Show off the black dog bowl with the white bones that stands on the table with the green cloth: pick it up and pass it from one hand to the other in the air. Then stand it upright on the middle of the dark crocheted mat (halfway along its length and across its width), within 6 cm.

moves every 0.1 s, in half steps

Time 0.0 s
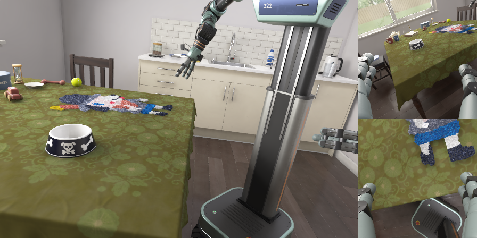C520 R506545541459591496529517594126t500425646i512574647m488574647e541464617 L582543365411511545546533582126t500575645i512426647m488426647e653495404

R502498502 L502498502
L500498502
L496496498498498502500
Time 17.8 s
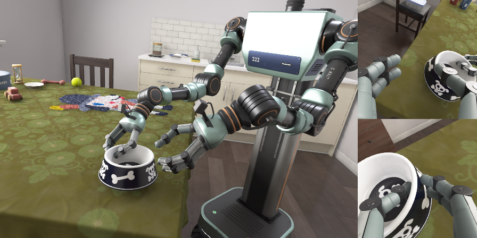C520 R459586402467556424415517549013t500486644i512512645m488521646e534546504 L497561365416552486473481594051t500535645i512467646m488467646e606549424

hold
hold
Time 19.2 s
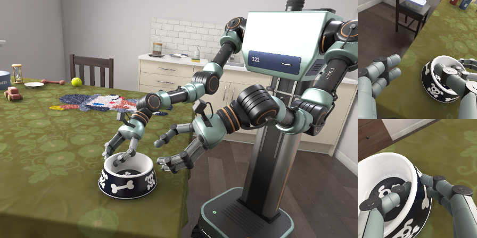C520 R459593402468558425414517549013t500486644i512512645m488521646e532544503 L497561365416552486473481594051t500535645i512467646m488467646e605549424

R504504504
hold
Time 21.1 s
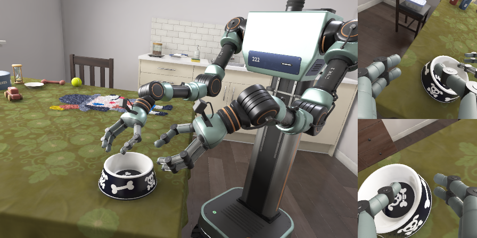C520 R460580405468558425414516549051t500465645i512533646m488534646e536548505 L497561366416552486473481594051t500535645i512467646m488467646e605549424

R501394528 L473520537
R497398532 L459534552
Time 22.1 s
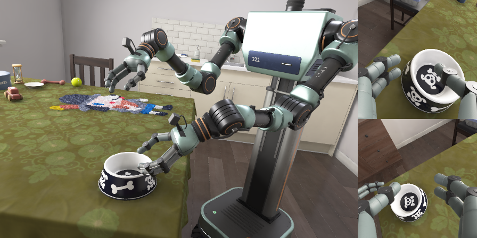C520 R459539417468556424415519549051t500465645i512533646m488534646e529545507 L484575380416552486473481594051t500535645i512466646m488466646e599549435

hold
L502500502
L494514499
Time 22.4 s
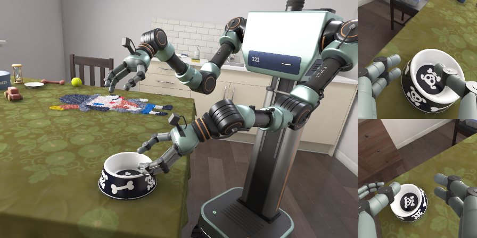C520 R458539417468556424415519549051t500465645i512533646m488534646e529545507 L484575380416552486473481594051t500535645i512466646m488466646e599550435

L484534496t500496500i500504500m500504500
L479548494t500495500
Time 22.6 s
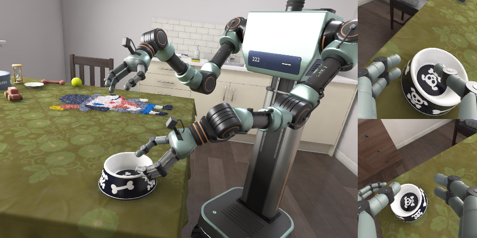C520 R459539417468556424415519549051t500465645i512533646m488534646e529545507 L483578380416552486473481594051t500535645i512467646m488467646e597548434

L479556494i500504500m500504500
L484556496t500495500i500504500m500504500
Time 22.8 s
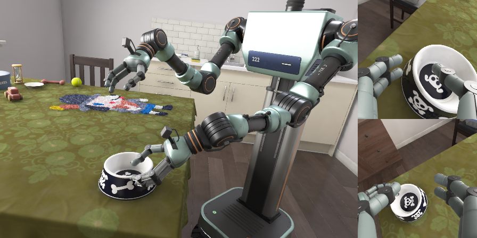C520 R458539417468556424415519549051t500465645i512533646m488534646e529545507 L480585379416552486473481594044t500531645i512470646m488470646e595546431

L490546497t500495500i500504500m500504500
L494538501t500495500i500504500m500504500
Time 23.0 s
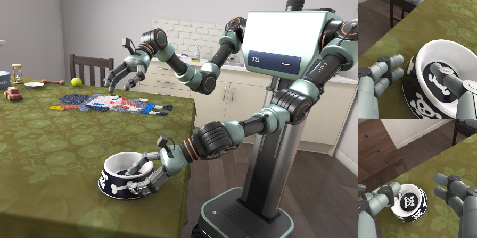C520 R458539417468556424415519549051t500465645i512533646m488534646e529545507 L478591378416552486473481594039t500528645i512472646m488472646e593543429

L498526502t500495500i500504500m500504500
L502512502t500495500i500504500m500504500
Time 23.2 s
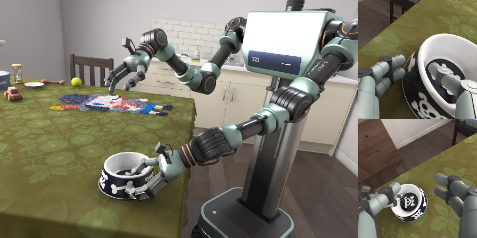C520 R459539417468556424415519549051t500465645i512533646m488534646e529545507 L478594378416552486473481594034t500525645i512474646m488474646e592541428

Lt500495500i500504500m500499500
Lt500495500i500504500
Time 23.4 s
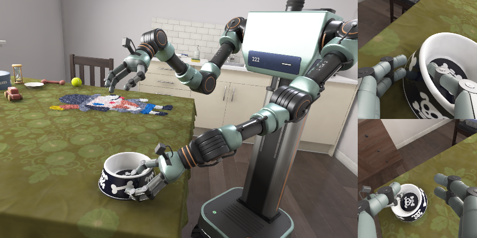C520 R459539417468556424415519549051t500465645i512533646m488534646e529545507 L478595378416552486473481594030t500523645i512476646m488475646e592541428

Lt500495500i500504500
L502500502t500495500i500504500
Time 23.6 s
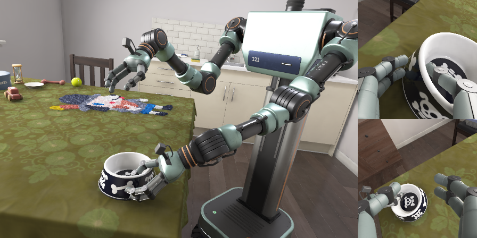C520 R459539417468556424415519549051t500465645i512533646m488534646e529545507 L478595378416552486473481594027t500520645i512479646m488473646e592541428

Lt500495500i500504500
Lt500495500i500504500
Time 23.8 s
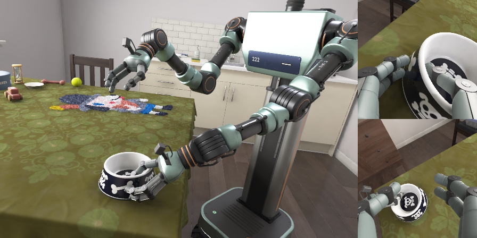C520 R459539417468556424415519549051t500465645i512533646m488534646e529545507 L478595378416552486472481594024t500518645i512481646m488473646e591540427

L504498502t500495500i500504500
Lt500495500i500504500
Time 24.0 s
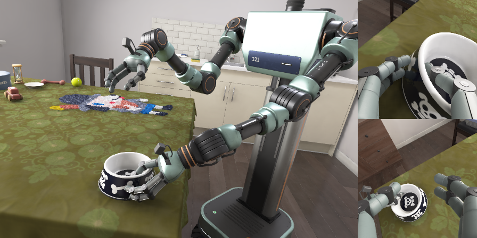C520 R459539417468556424415519549051t500465645i512533646m488534646e529545507 L478595379416552486472481594022t500516646i512482646m488473646e591540428

Lt500496498i500502499m500503499
Lt500488495i500509497m500510498
Lt500480490i500515494m500517496
Lt500478489i500517493m500518495
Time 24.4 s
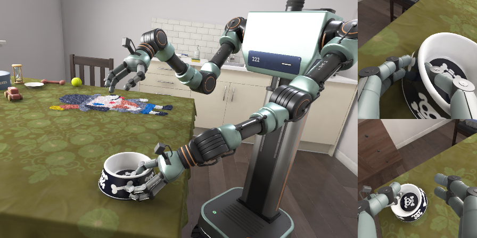C520 R458539417468556424415519549051t500465645i512533646m488534646e529545507 L478595378416552486472481594018t500514645i512484646m488475646e591540428

Lt500478489i500517493
R502498502 Lt500478489
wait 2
L506492501
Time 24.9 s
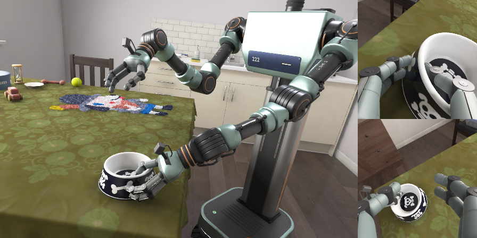C520 R458539417468556424415519549051t500465645i512533646m488534646e529545507 L477595378416552486472481594017t500514645i512484646m488475646e591540428

L506482501
L502466502500504502500t500480491i500515495m500515496
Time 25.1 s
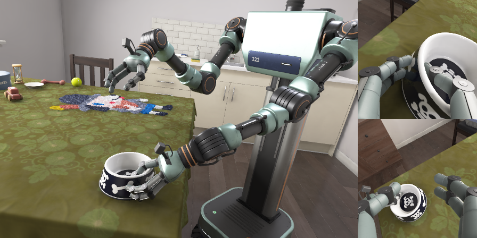C520 R458539417469556424415519549051t500465645i512533646m488534646e529546507 L478594378416553486472481594017t500514645i512484646m488475646e592541428

L501450506500506502500t500483493i500512496m500513497
L497434508500508502500t500481491i500514495m500515496
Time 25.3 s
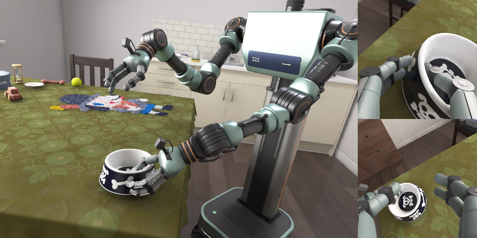C520 R458539417469556424415519549051t500465645i512533646m488534646e529546507 L478591378416553487474481595017t500514645i512484646m488475646e593542429

L495424513500512502500t500479490i500516494m500517495
L494412517500514502500t500478488i500517493m500518494
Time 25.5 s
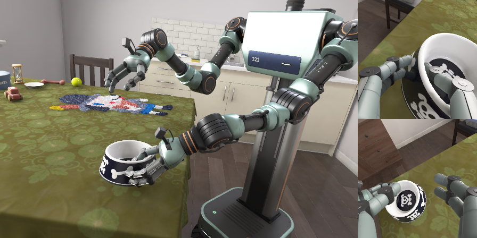C520 R458539417468556424415519549051t500465645i512533646m488534646e529546507 L477582380415552491478481596017t500514645i512484646m488474646e593543429

R502498500 L492404519500516500500
L490408519502514500500
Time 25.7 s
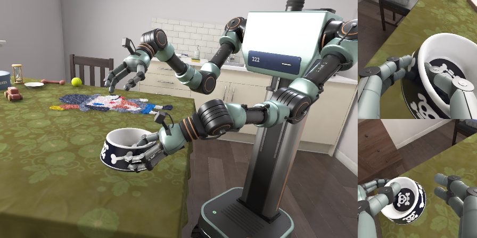C520 R458539417468556424415519549051t500465645i512533646m488534646e529546507 L476572382415552496484482597017t500513645i512484646m488475646e592542429

L492418517502512502500t500479489
L493434515502510502500
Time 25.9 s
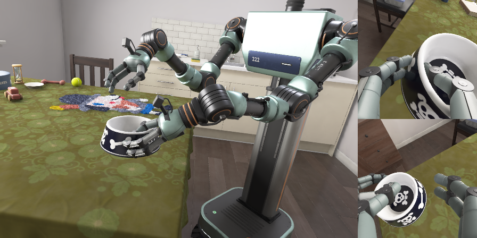C520 R458539417468556424415519549051t500465645i512533646m488534646e529545507 L475564384415552500488481597017t500513645i512484646m488475646e591540429

L495450513
L499470508500502500500
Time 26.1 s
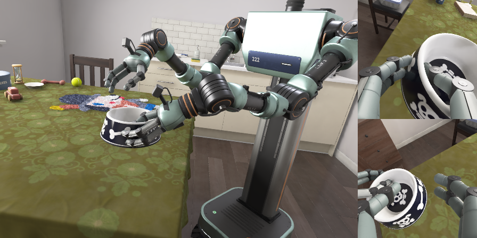C520 R458539417468556424415519549051t500465645i512533646m488534646e529545507 L474559385415552502490481598017t500513645i512484646m488475646e589539429

hold
hold
